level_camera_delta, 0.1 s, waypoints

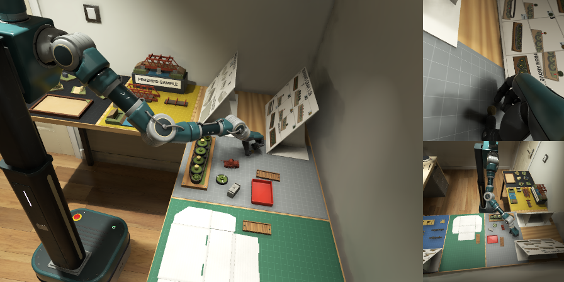R 261 826 947, 32 93 -19, 62 -5 78, 14, tips 17 26 107, 17 67 107, 6 43 74, -10 41 66, -22 39 59. Base. Camera 826, 5 63 77, 100 -9 0

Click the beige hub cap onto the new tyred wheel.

R500500500500500500492t500505500i500493500m500500500r500500500l500501500 B500500500
